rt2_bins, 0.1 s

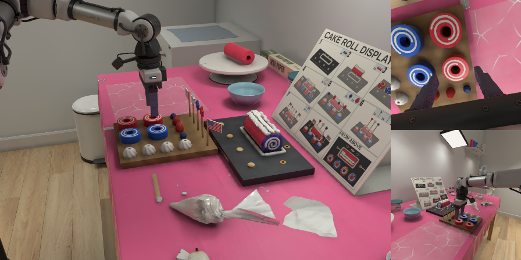R 611 209 834, 1 0 -100, 1 100 0, 67. Base. Camera 455 -801 1280, 24 86 -46, 96 -28 -1

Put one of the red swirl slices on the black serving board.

0 128 128 125 128 128 127 100 128 128 128
